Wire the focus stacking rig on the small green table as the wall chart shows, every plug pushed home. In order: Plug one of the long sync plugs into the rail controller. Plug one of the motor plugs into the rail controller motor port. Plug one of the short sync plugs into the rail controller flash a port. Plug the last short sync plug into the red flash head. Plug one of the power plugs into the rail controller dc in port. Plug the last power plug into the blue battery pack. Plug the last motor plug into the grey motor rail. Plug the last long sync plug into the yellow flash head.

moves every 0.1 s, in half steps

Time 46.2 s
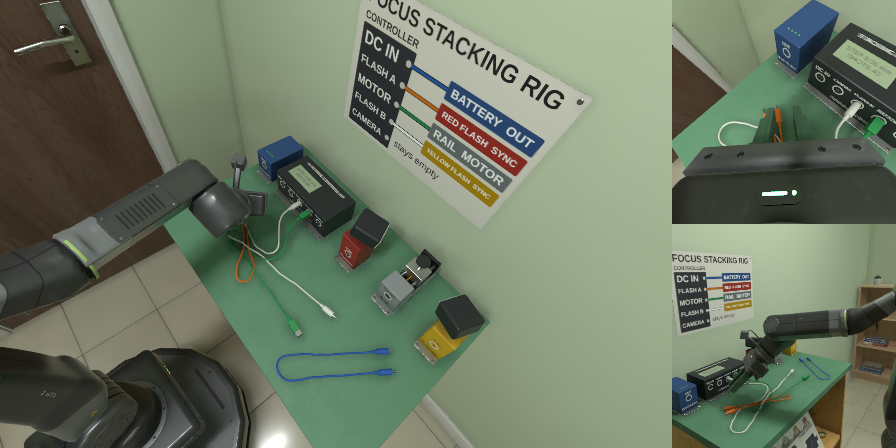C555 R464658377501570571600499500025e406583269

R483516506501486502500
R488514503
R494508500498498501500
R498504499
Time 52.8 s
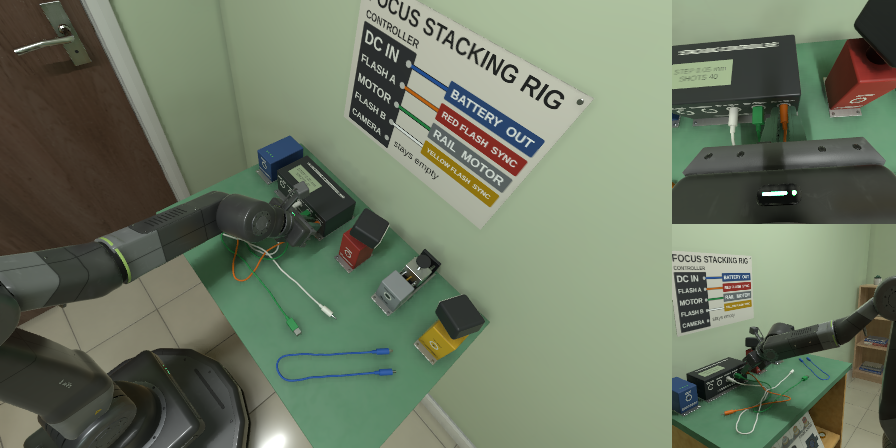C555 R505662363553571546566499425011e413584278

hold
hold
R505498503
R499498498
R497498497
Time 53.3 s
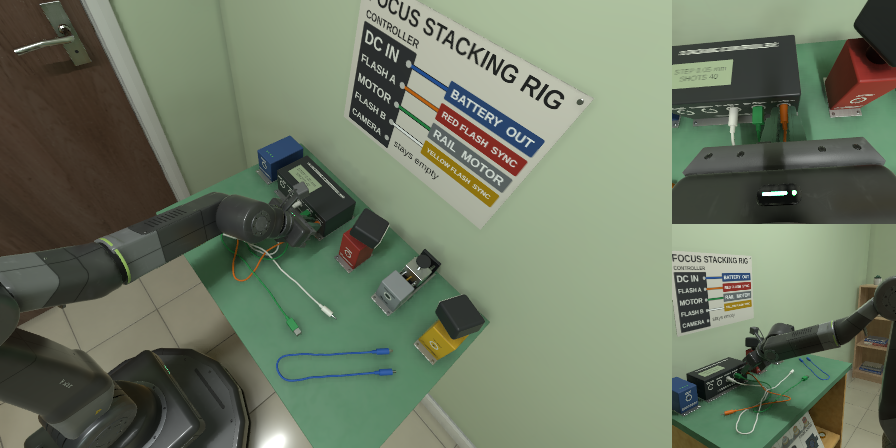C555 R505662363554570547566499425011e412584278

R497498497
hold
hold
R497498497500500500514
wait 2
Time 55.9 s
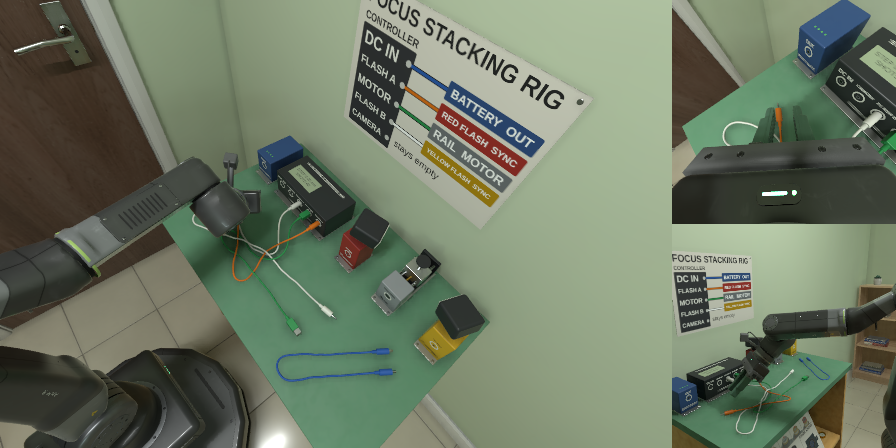C555 R458658377491571570599499514025e406583270

R485514504
R492510500501498502500
hold
R500500500
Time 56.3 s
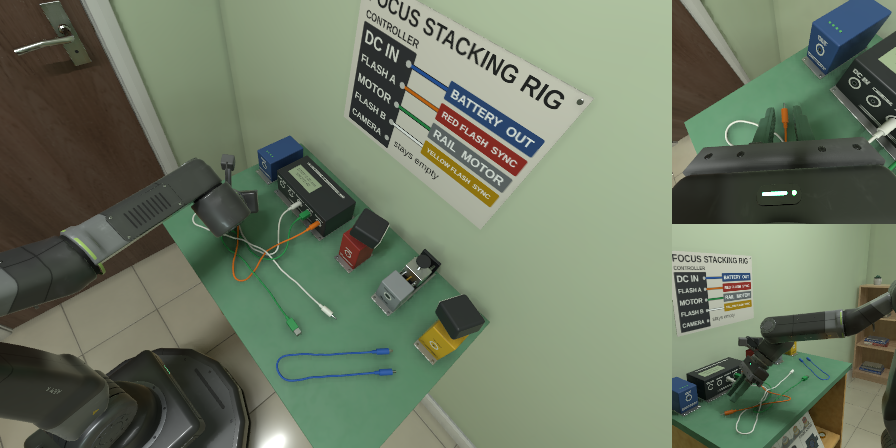C555 R455661378488571569598500517025e407583271

hold
hold
R497510505
R497522511
R496532509499500498500
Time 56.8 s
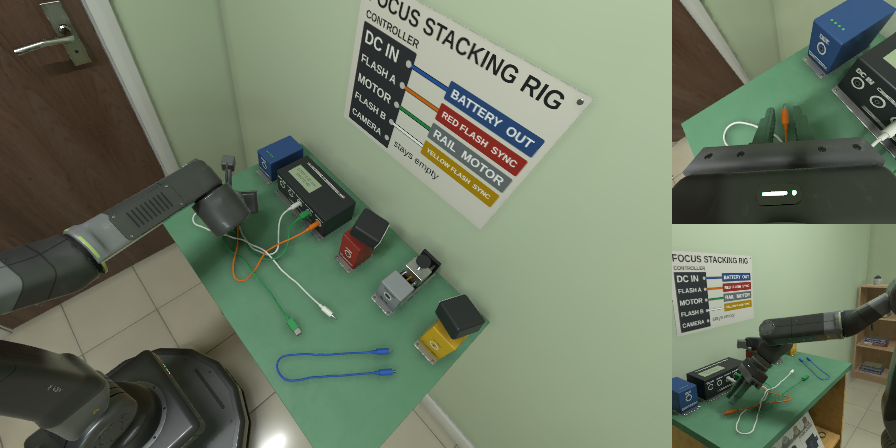C555 R455663379488571569598500517025e408583273

R497534505
R499532502
R500528500
R499520498
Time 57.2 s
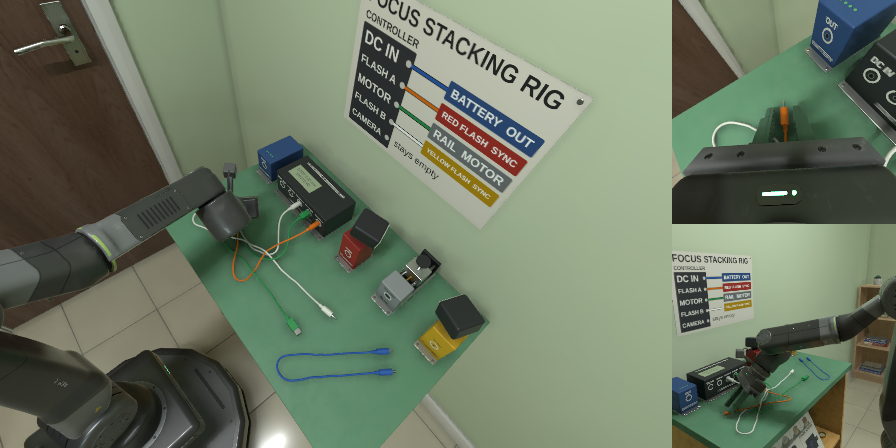C555 R455670380488571569598499517025e409583276

R499512498
R500506500
hold
hold
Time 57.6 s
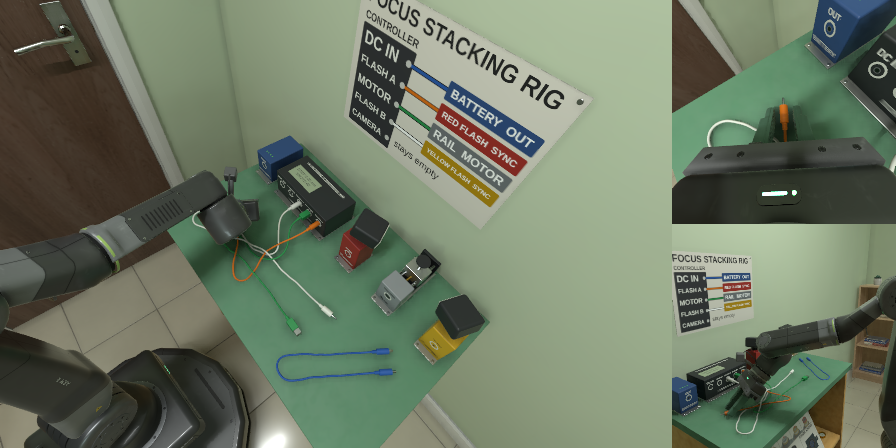C555 R455672380488571569598499517025e410584277

R499498498500500500475
hold
hold
hold
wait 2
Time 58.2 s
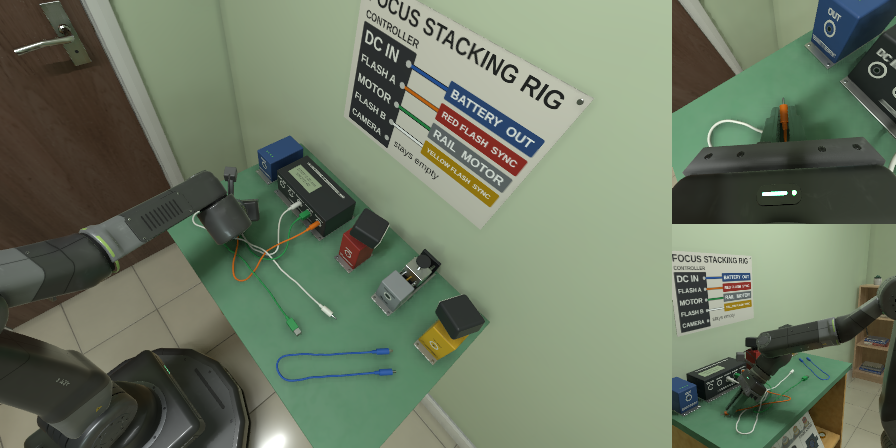C555 R455672380488571569598499517011e410583277

hold
hold
R501480498500502500500
R509460494500506500500
R524448479500514500500
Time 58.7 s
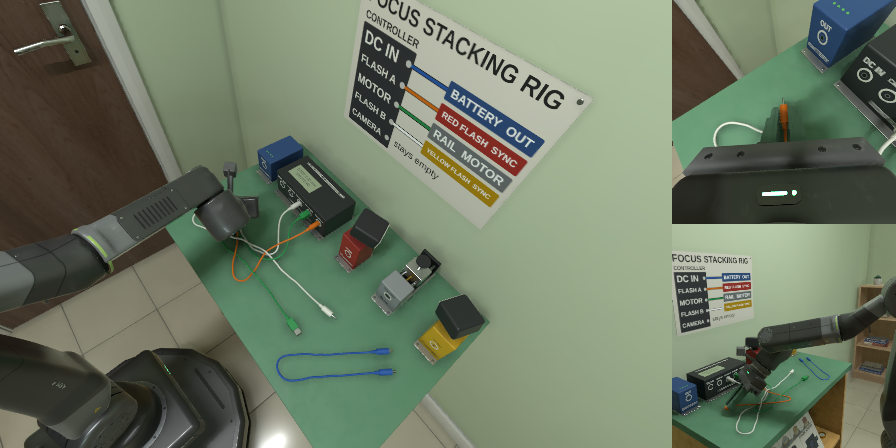C555 R456668380490571569599499515011e409583274

R543450466500524500500
R557456456500532500500
R562468451500534500500
R565476448502534499500
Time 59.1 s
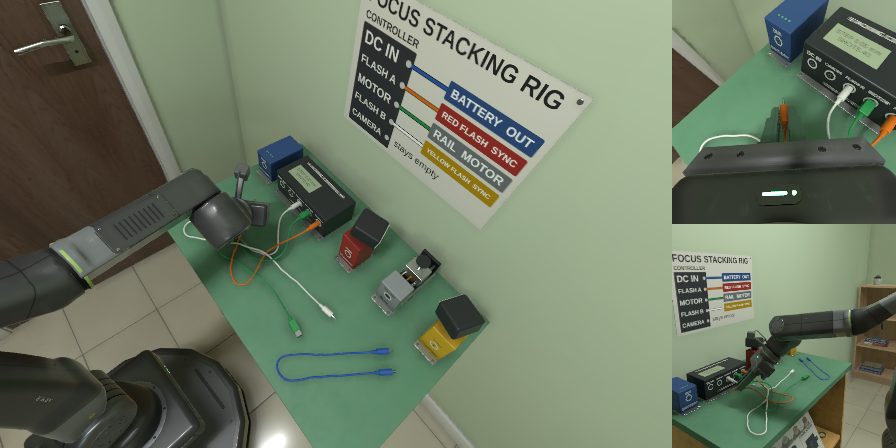C555 R468658370506571570600500491011e404582267

R565482448502534499500
R567488448500536500500
R569492447499536498500
R569494447499534498500
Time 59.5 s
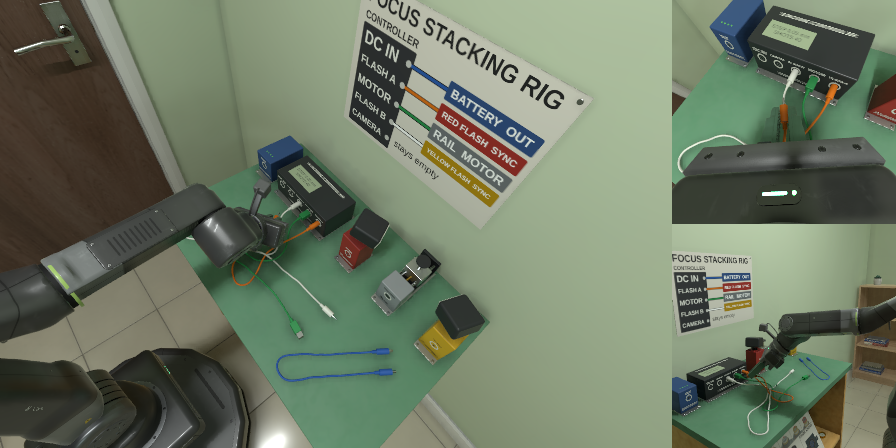C555 R483656358524571567594500466011e402582263

R569498447500534500500
R571502447502536499500
R571504447499536498500
R573508448499536498500
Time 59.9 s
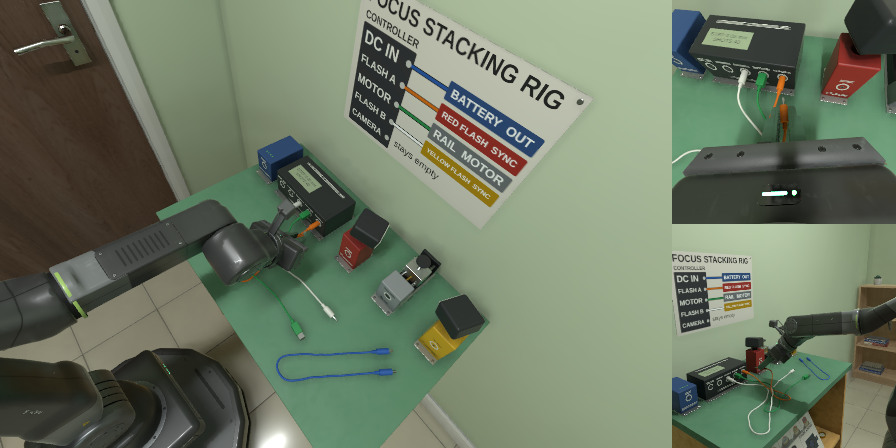C555 R498656347540570559582500443011e402582263

R574512450499534498500
R571516455499532498500
R565518463500528500500
R552518476500520500500
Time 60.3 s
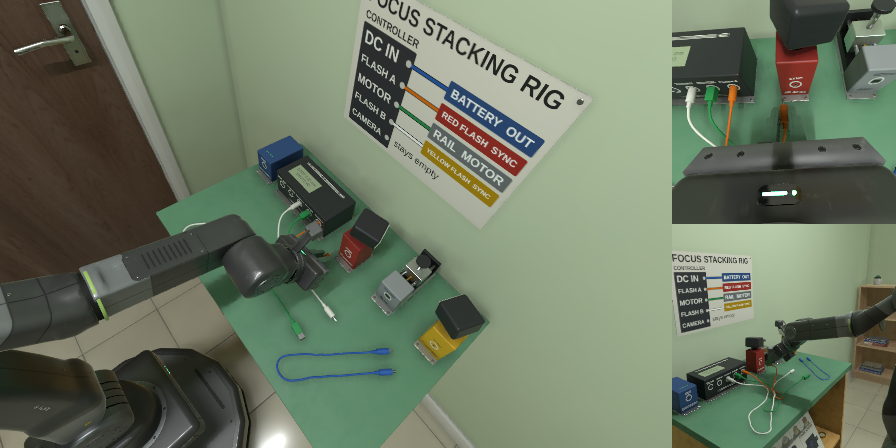C555 R513659338552570549568500427011e407583267

R540518488499512498500
R526514497
R515508502
hold
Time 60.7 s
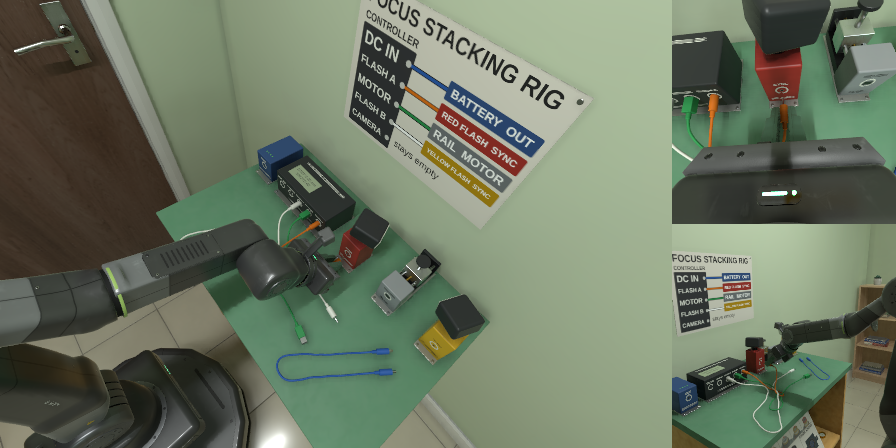C555 R518662338554570547565500424011e411583271

R500500500
hold
hold
R503500505502500499500
R509500510
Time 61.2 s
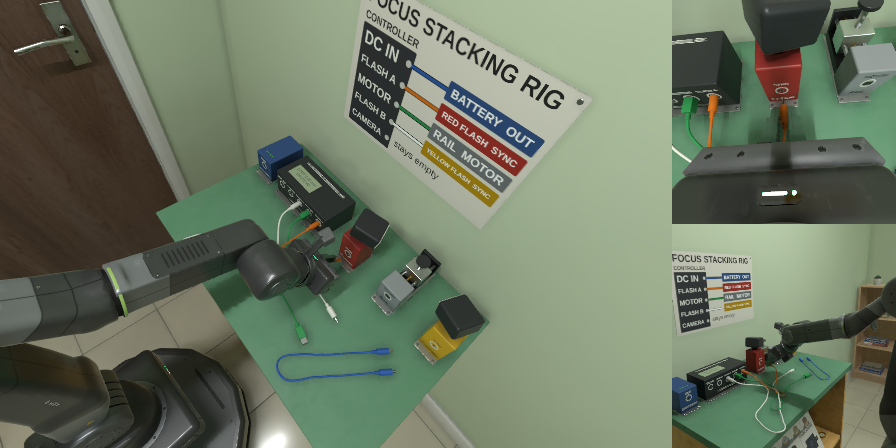C555 R518662338554570547565500424011e412583271

R509500512
R509498510
R511498510
R511498510
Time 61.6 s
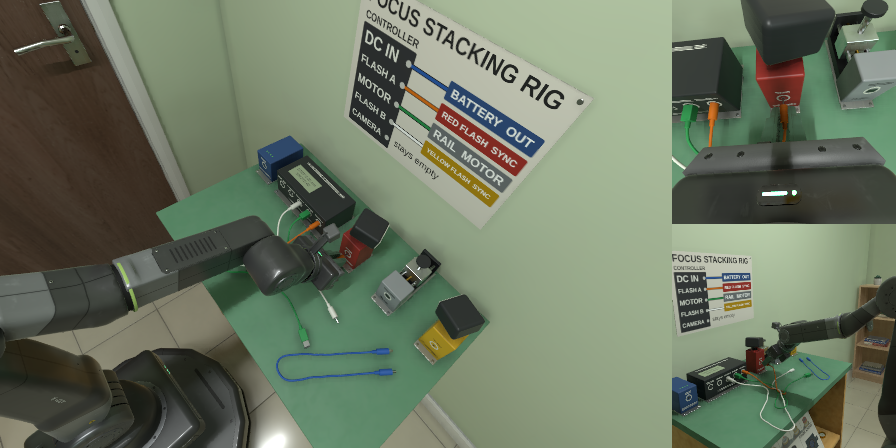C555 R520662340554569547565500424011e414583273

R513500511
R516500514
R516500514
R516500514
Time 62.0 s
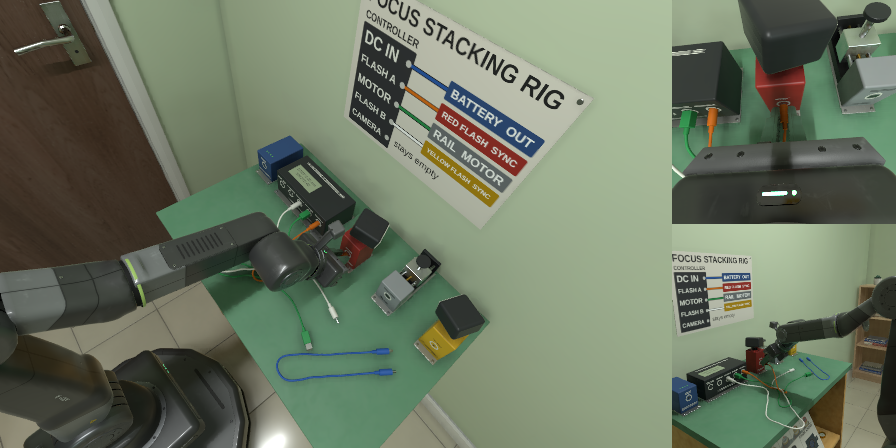C555 R522662341554570547565500424011e416584275

hold
hold
hold
R503500503
R500500500
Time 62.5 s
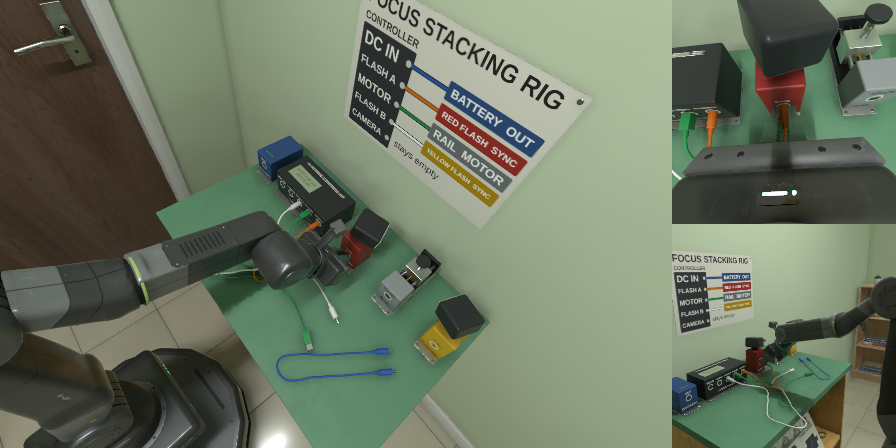C555 R523662342554570547565500424011e416584275

R498500499
hold
R498498499
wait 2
R498500499500500500514
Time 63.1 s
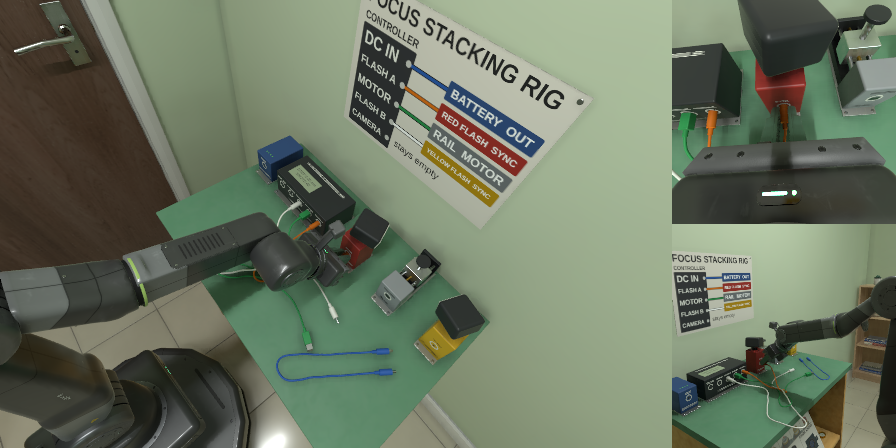C555 R522662342554569547565500424011e416584275

hold
hold
R498498499
R495488495
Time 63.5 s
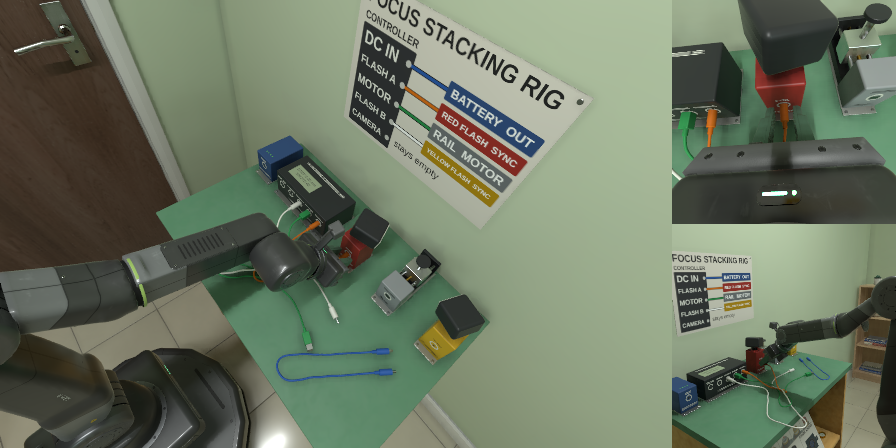C555 R522662342554569547565500424025e416584274

R487474489
R488464470500506500500
R502462446500518500500
R518472425500528500500
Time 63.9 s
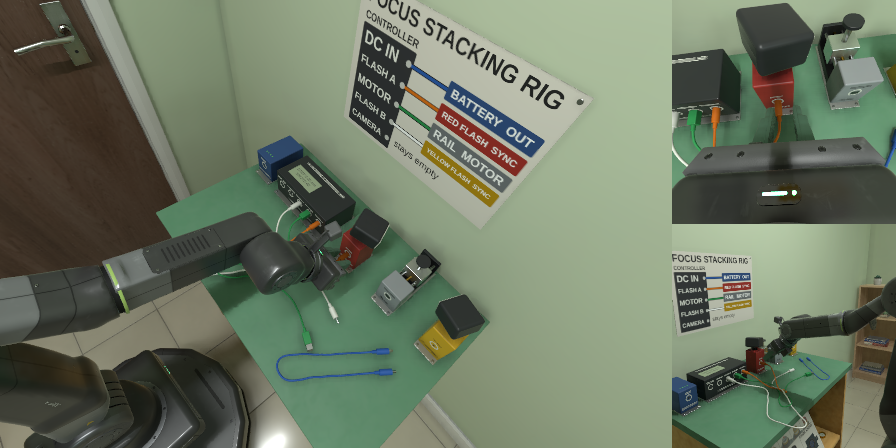C555 R521656335557569544561500421025e411583270

R530484418500534500500
R538494416500536500500
R542500415500538500500
R544504414500538500500
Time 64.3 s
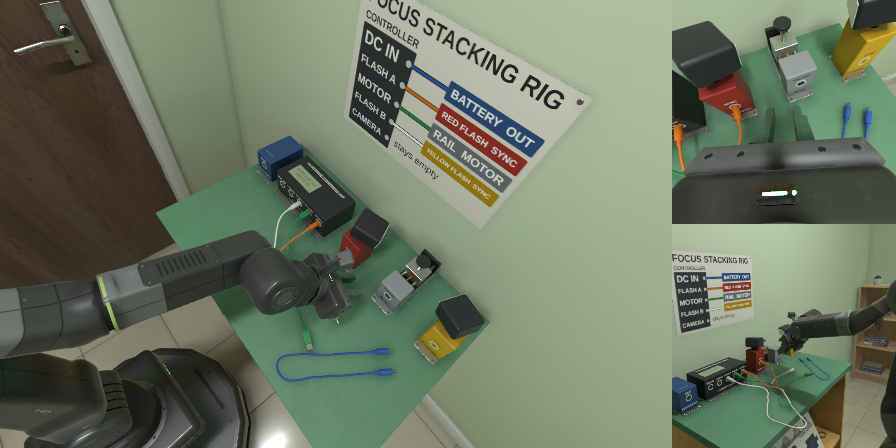C555 R528654317566570528539501408025e409583268

R546508414500538500500
R542512417499534498500
R538516424499530498500
R531518438500526500500
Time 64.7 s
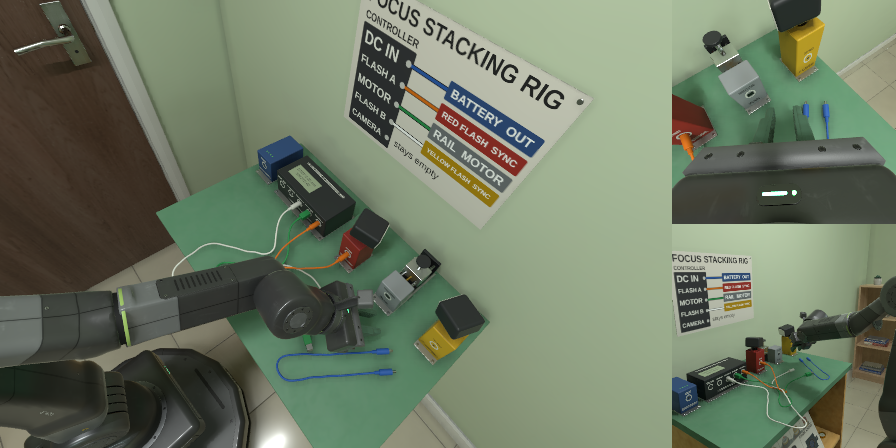C555 R538656300571569511515501401025e414583269

R525520452498520501500
R517518469498512501500
R508514483500506500500
R502508493
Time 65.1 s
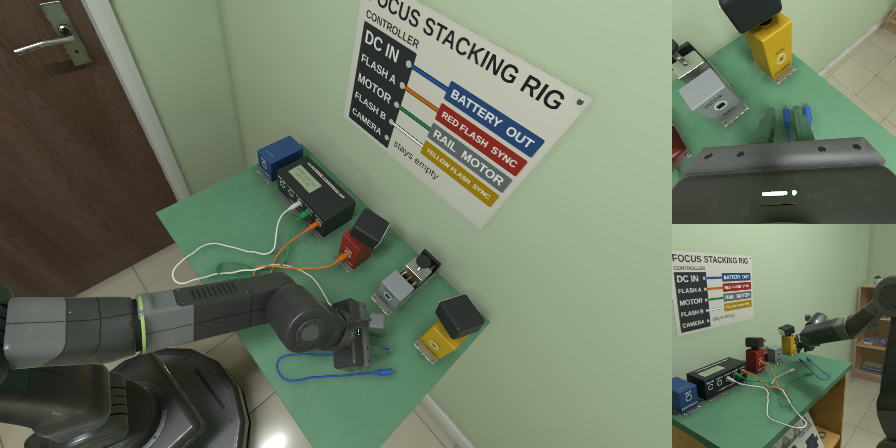C555 R542660293571570504505501400025e418584270

hold
hold
hold
R506510500499498498500
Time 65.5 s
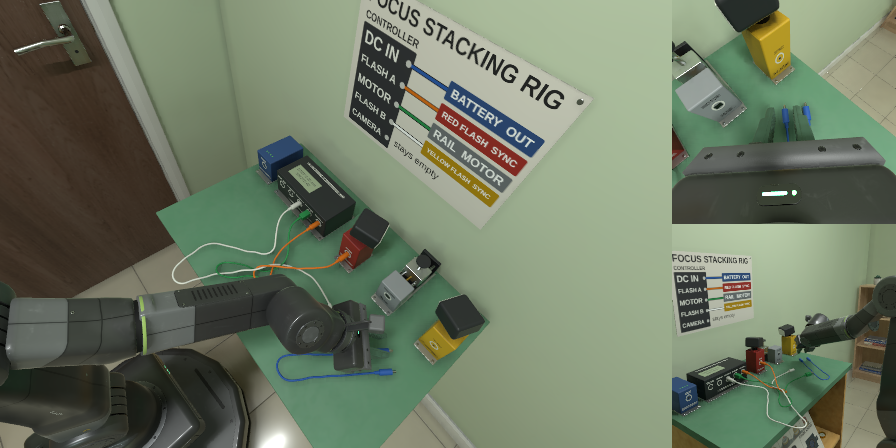C555 R542661292572570504504501400025e418584270

R511522501499496496500
R510532499499496498500
R504534501499496498500
R502532499
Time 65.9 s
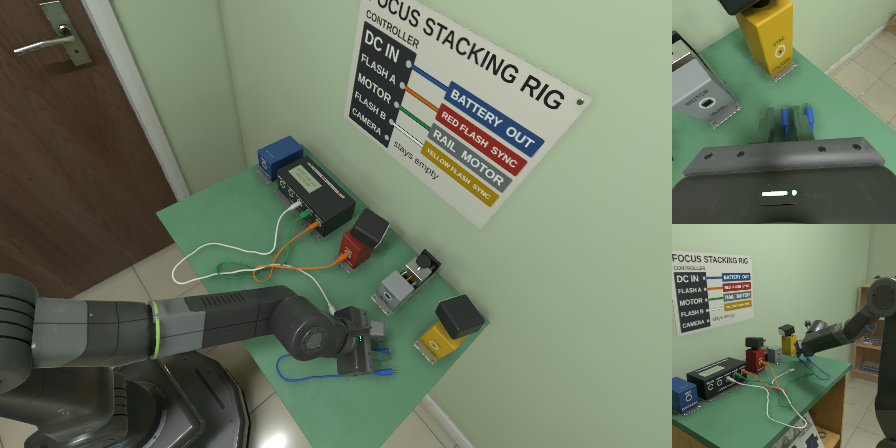C555 R544668292573568505507500400025e422585272

R500528500
R500520500
R498512501
hold
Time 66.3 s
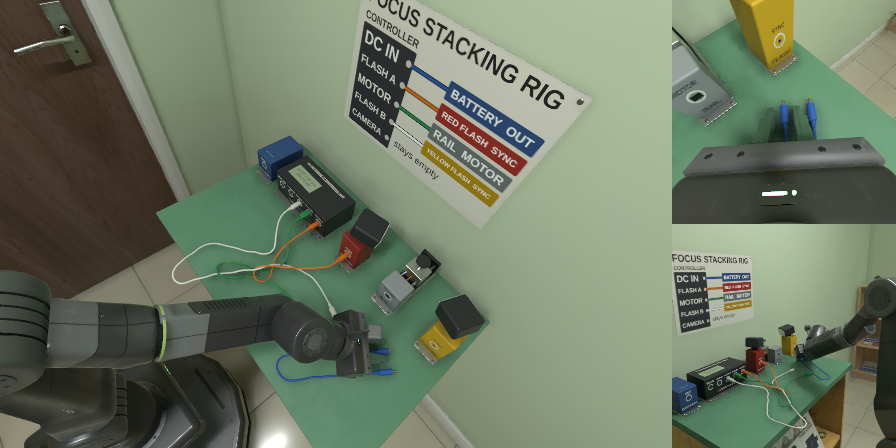C555 R544672292573568505508500400025e425585272

hold
hold
R500498500500500500475
hold
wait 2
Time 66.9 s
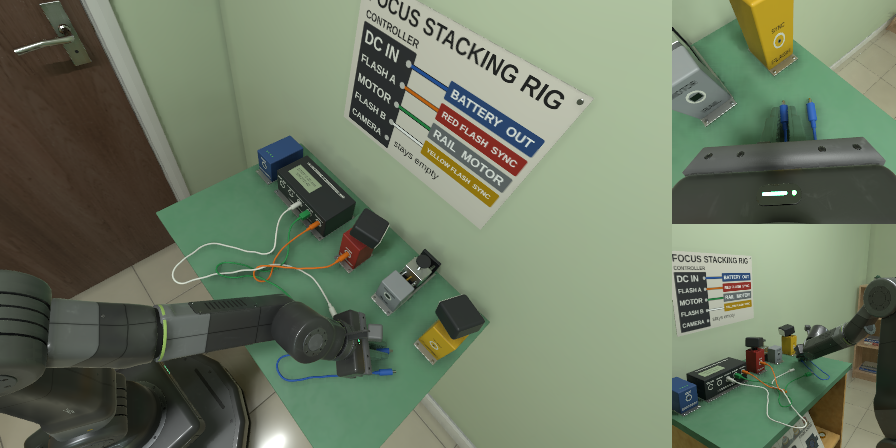C555 R544672292573568505508500400011e425585272

hold
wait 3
R495478503
R487458514500496500500
R468452535500492500500
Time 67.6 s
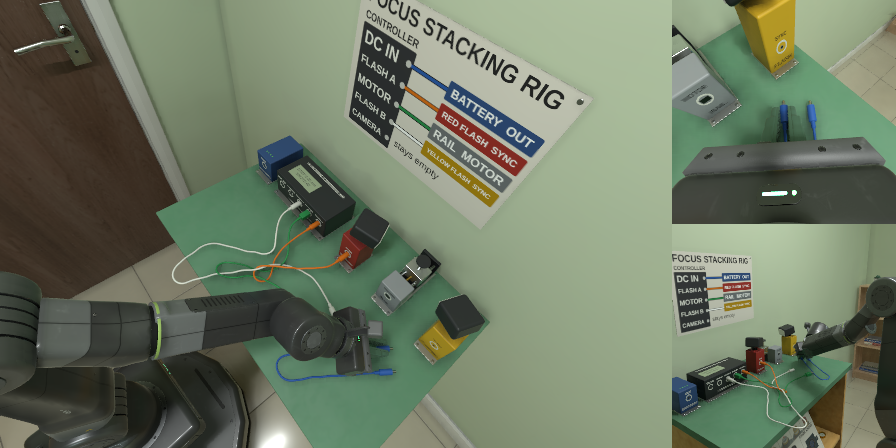C555 R544669293573568506508500400011e422585272

R453458558498488501500
R440464573498486501500
R434472581500484500500
R433478584502484499500
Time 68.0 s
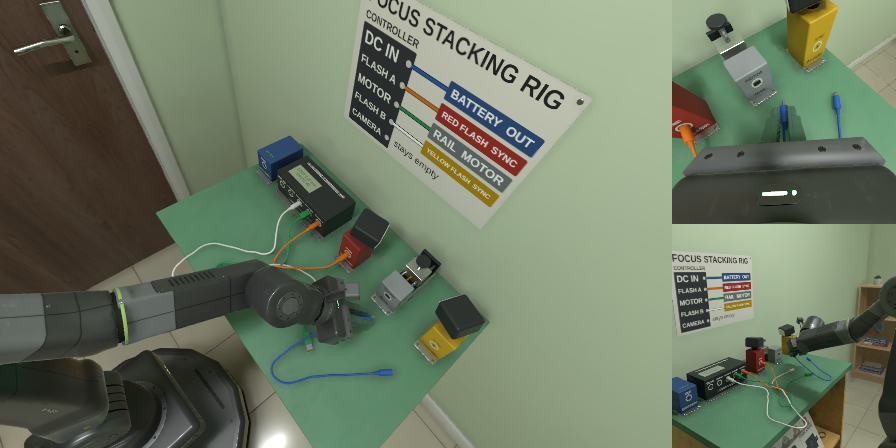C555 R533660306572568511516499401011e412583269

R431484584502484501500
R431488584501482502500
R431490586500482500500
R431492586500482500500
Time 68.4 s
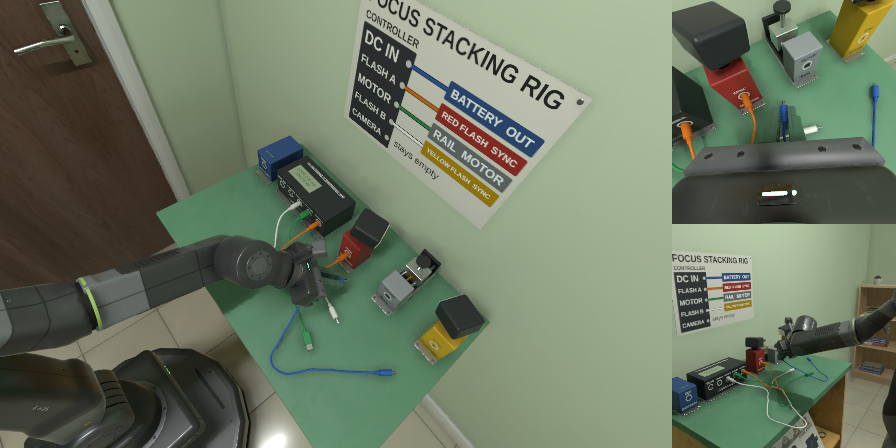C555 R517657326570568521530499405011e406583267

R431494586501482502500
R431496586501482502500
R432498588501482502500
R432500588500482500500
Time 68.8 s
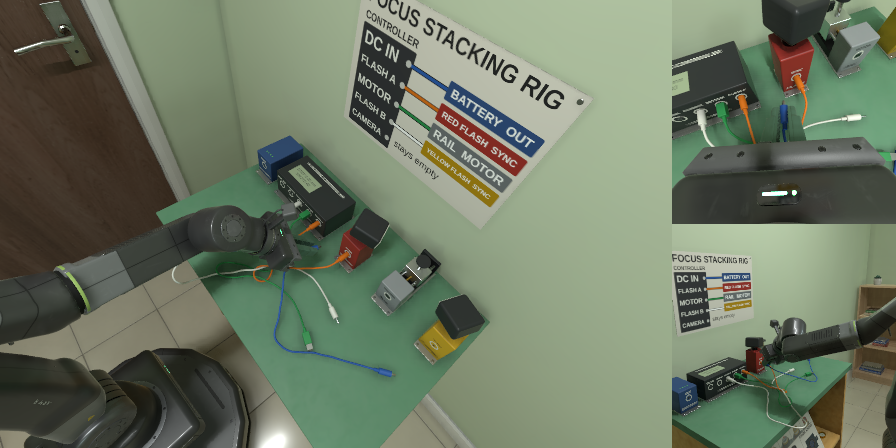C555 R502656344566569530541499409011e404582266

R434500587502482499500
R434504589502480501500
R434506589501480502500
R434510589500480500500
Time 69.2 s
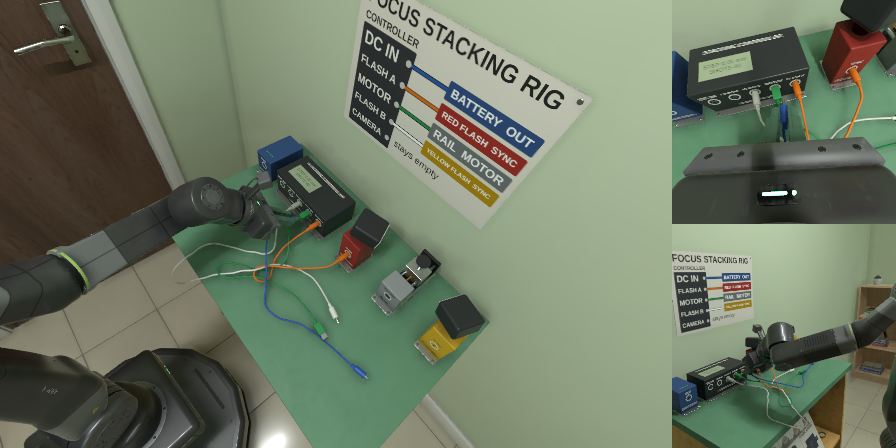C555 R490656361562569537552500415011e405583270

R438512588500480500500
R446514580501482502500
R456516571501486502500
R471518557502490499500
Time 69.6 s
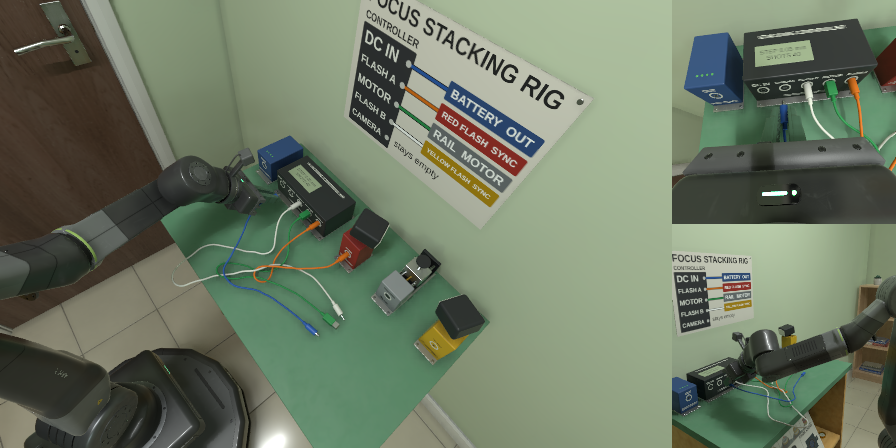C555 R477659381556569545563499423011e407584279

R484518543502492499500
R497512528
R504508515
hold
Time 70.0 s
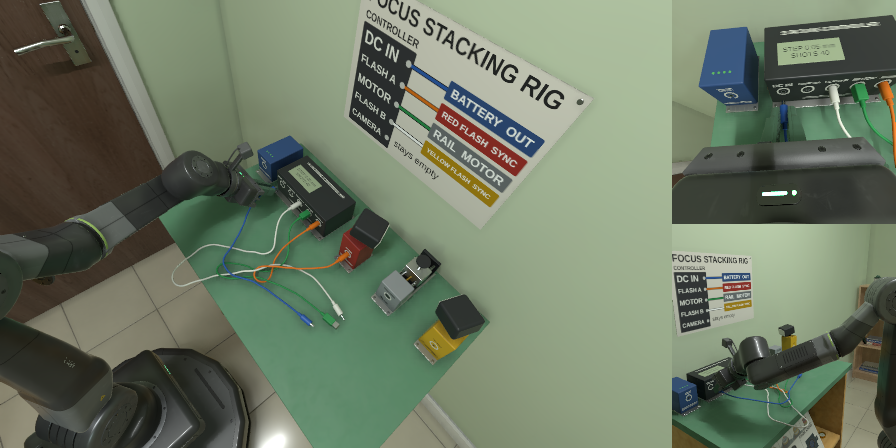C555 R475662388555569548566500425011e408585284

hold
hold
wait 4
R507498504
R515498509500498500500
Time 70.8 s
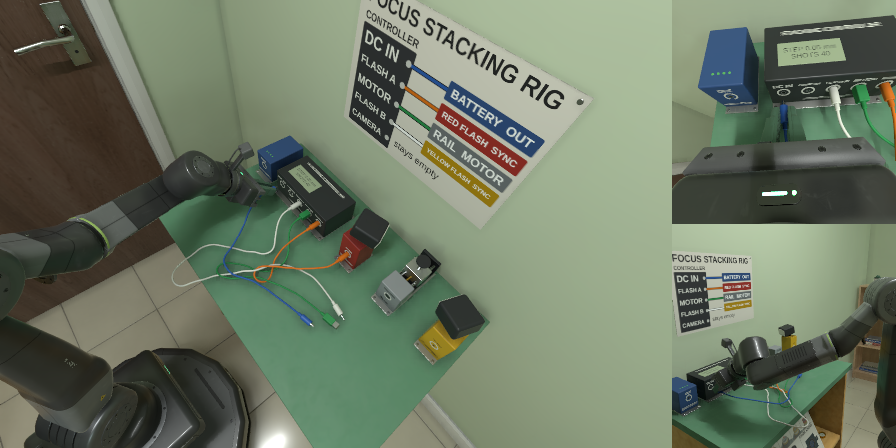C555 R475662388555569548566500425011e409585285

R515498509
R510498508
R510498508
R512498507
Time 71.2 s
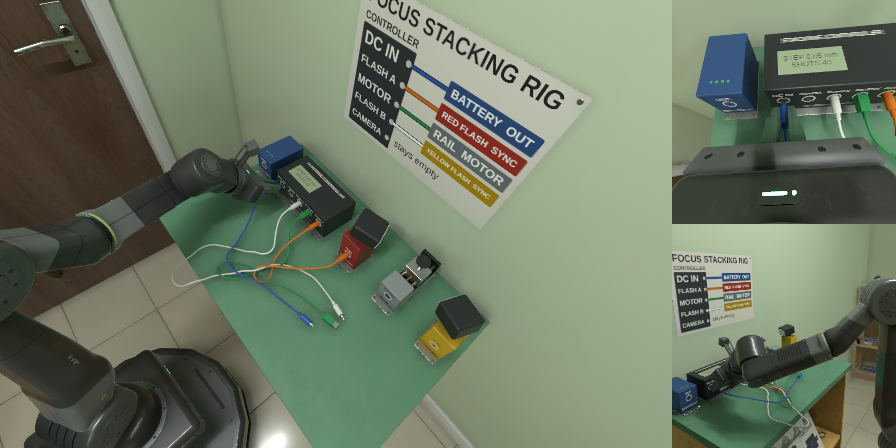C555 R478662390554569548567500425011e410585287

R513500509
R513500511
R516500512
R516500512
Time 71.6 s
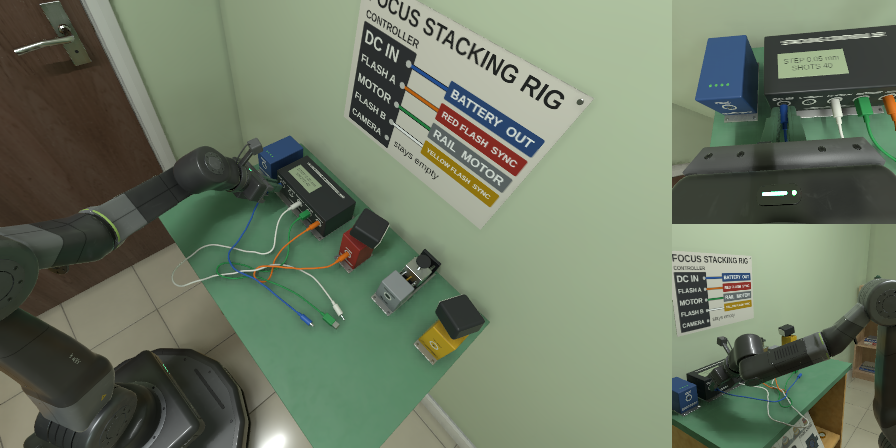C555 R479662391554570548567500425011e410586289

R515500511
hold
hold
R505498503
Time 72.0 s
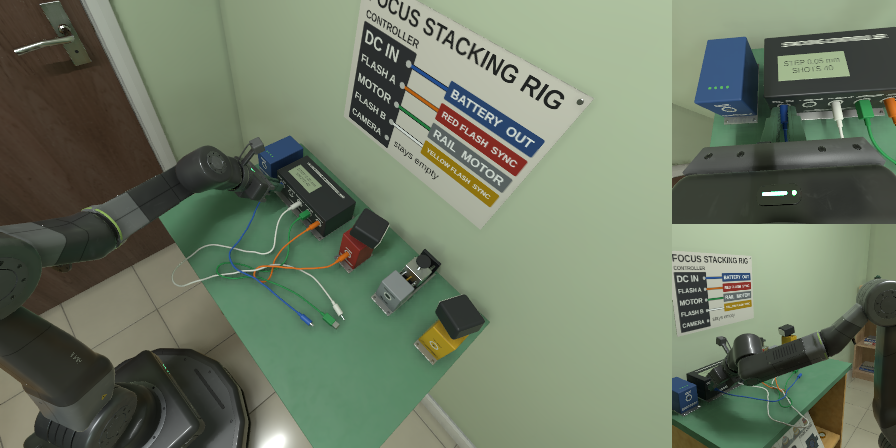C555 R480662391554570548567500426011e411586289

R499498498
hold
R499498496
hold
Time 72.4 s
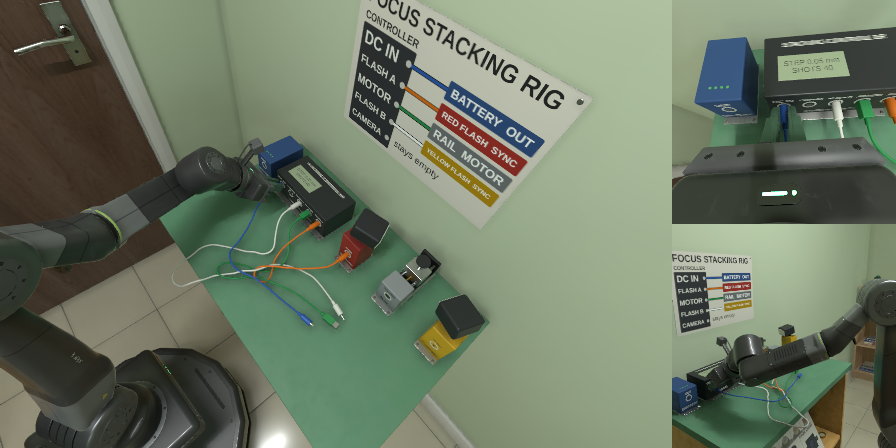C555 R480662391554569548567500426011e410586288

hold
R499498496500502500515
hold
R499498496500500500500
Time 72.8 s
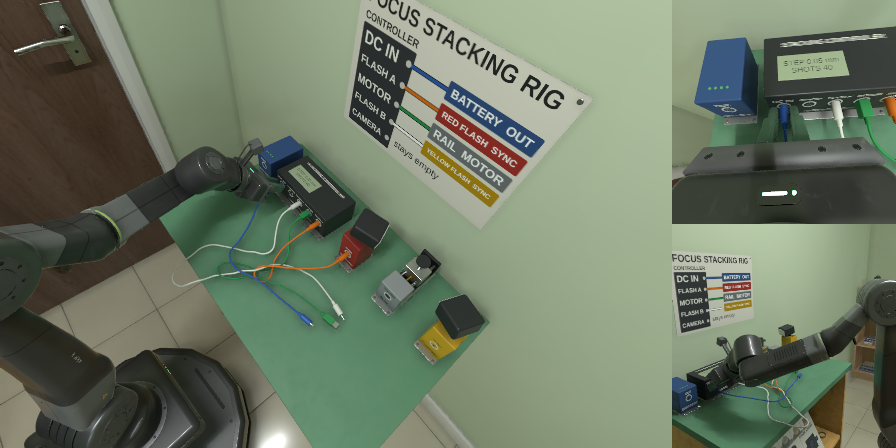C555 R480662391554569548566500425025e410586288

hold
hold
hold
R495490495
R488474487
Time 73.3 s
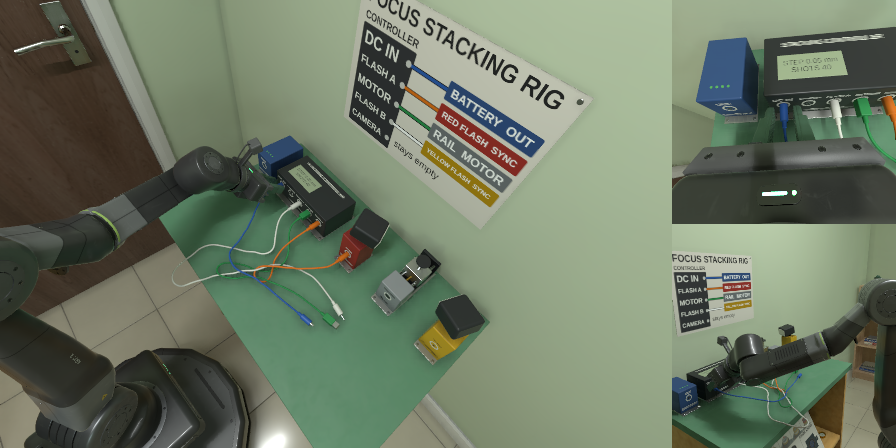C555 R479661390554569548566500425026e410585288

R489464472500506500500
R496466452500518500500
R504476437498530501500
R513484431498534501500
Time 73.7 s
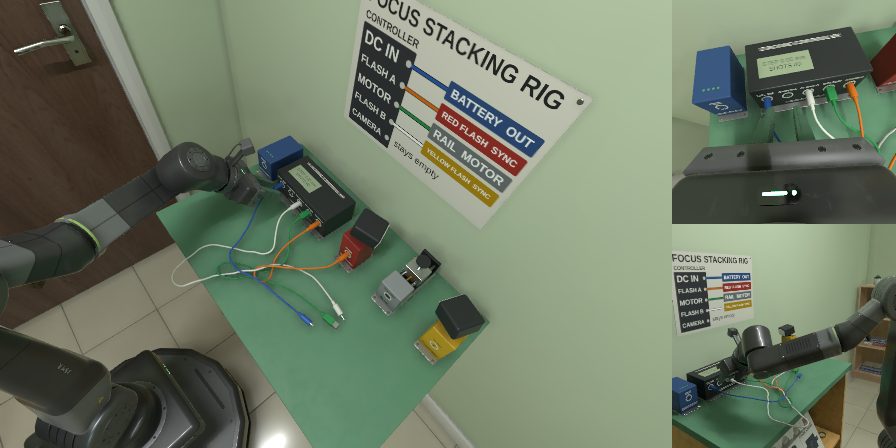C555 R479655380561569539554499416026e407584280

R519490429500536500500
R521494429500538500500
R521494429500538500500
R523496428500536500500
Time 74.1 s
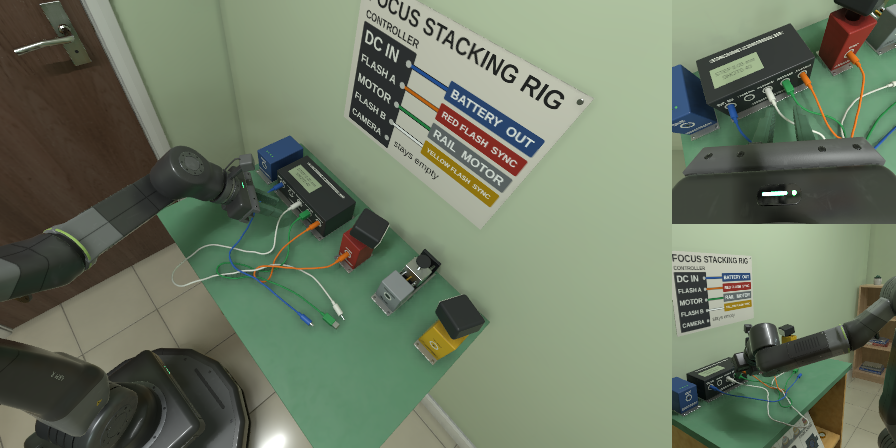C555 R483653365569569521530500405026e406583275

R525500428498536501500
R525500428499536502500
R523500428501536502500
R522500426500536500500
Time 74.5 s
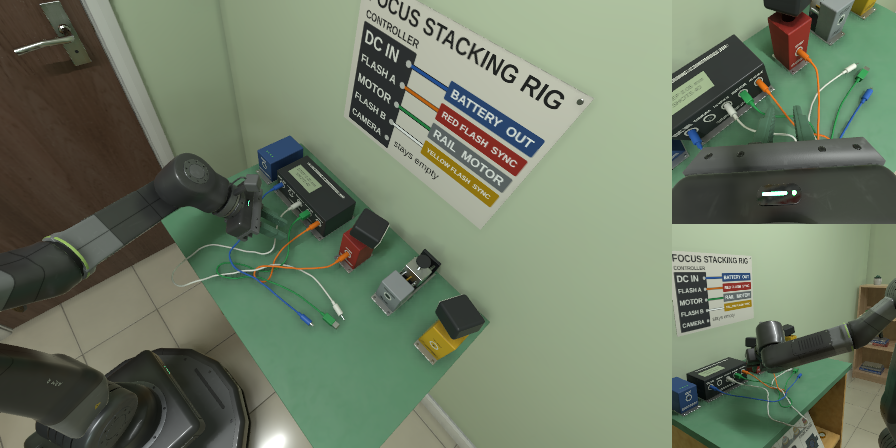C555 R488653349571570503504500400026e405583272

R524502426500536500500
R524504426498538501500
R524506426498538501500
R525506428500536500500
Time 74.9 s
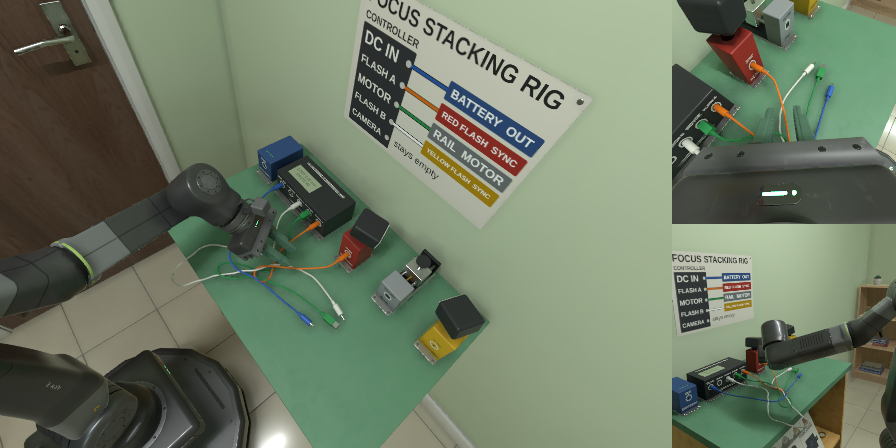C555 R493655333569570483476500403026e406583272

R524506426500536500500
R524508426500536500500
R523510430500534500500
R522512434500532500500
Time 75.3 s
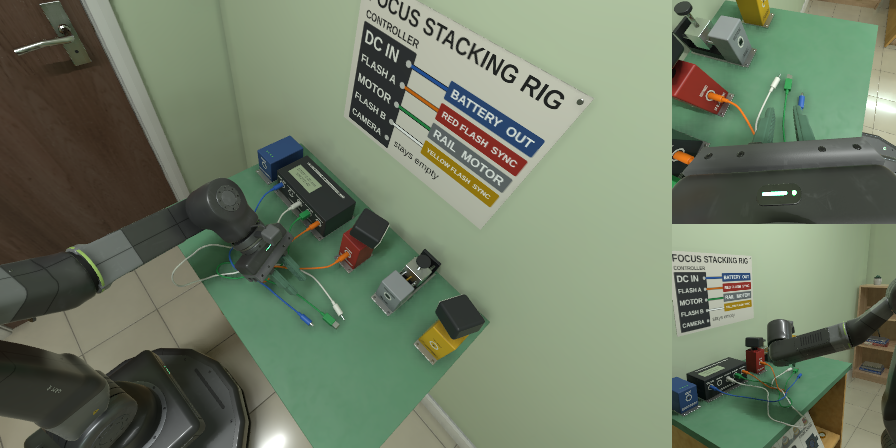C555 R499657318562571467453500412026e407583272

R518512444498526501500
R515512455498520501500
R510512468500512500500
R506510482500506500500
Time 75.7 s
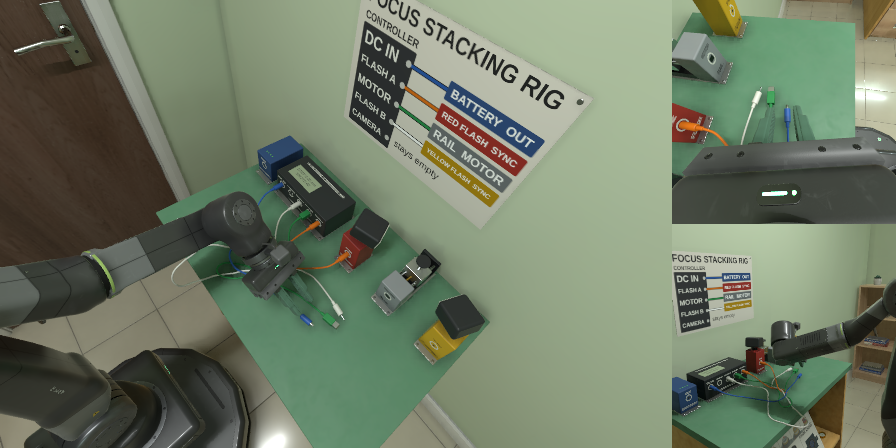C555 R502659309557571459442500419026e409583273

R502508491
hold
hold
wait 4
R498500501
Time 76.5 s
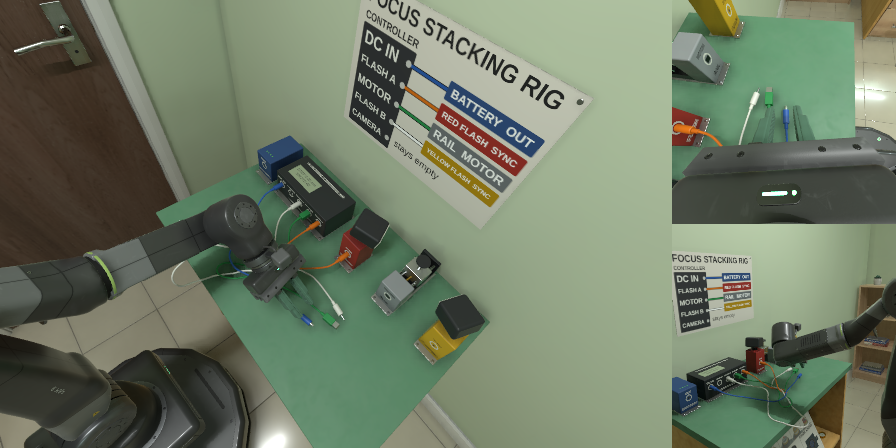C555 R502660309557571458441500419026e410583274

hold
hold
hold
R503510495500502500500
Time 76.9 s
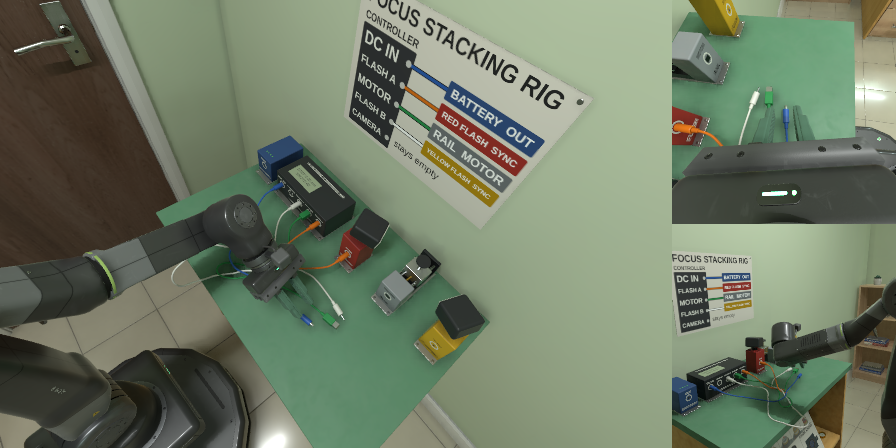C555 R502661309557571458441500419026e410583274

R506524492499504498500
R506532492499506498500
R505534495502506499500
R501534498
